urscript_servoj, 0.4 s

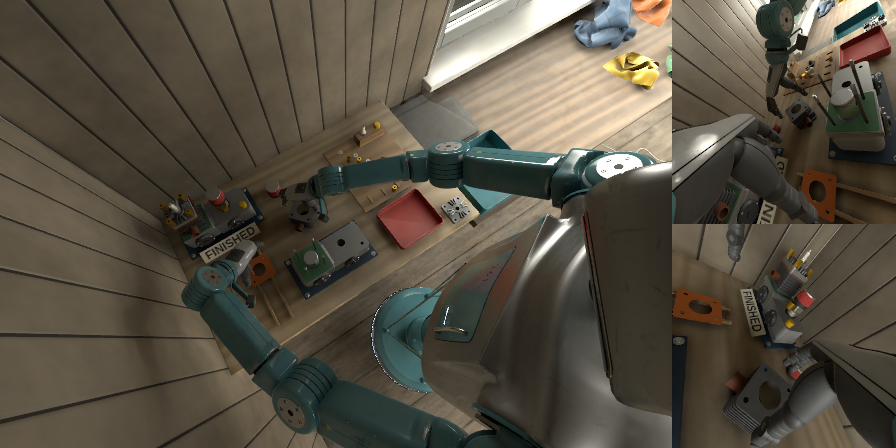R joints 59 6 -66 51 32 -50 32, 618 -46 95, 0 -1 -100, 96 27 0, 95, tips 15 -8 124, 21 102 125, 4 102 125. L joints 62 19 -40 46 74 -74 -62, 601 180 173, 0 0 -100, -34 94 0, 68, tips 15 10 124, 15 -103 124, 6 -44 74. Torso joints 406. Base. Camera 292 211 993, 21 -28 -94, -84 -55 -3
servoj([1.0303, 0.1086, -1.1499, 0.8946, 0.5658, -0.8682, 0.5641]) # right
rq_move(3) # right
set_thumb([0.015, -0.008, 0.124]) # right
set_index([0.021, 0.102, 0.125]) # right
set_middle([0.004, 0.102, 0.125]) # right
servoj([1.0860, 0.3321, -0.6924, 0.8020, 1.2998, -1.2927, -1.0750]) # left
rq_move(74) # left
set_thumb([0.015, 0.010, 0.124]) # left
set_index([0.015, -0.103, 0.124]) # left
set_middle([0.006, -0.044, 0.074]) # left
set_torso([0.406])
set_base([0.000, 0.000, 0.0000])

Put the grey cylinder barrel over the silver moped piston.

servoj([1.0009, 0.0575, -1.1527, 0.7585, 0.5532, -0.7582, 0.5356]) # right
set_middle([0.004, 0.101, 0.125]) # right
rq_move(73) # left
set_middle([0.006, -0.043, 0.075]) # left
set_base([0.000, 0.000, -0.0002])
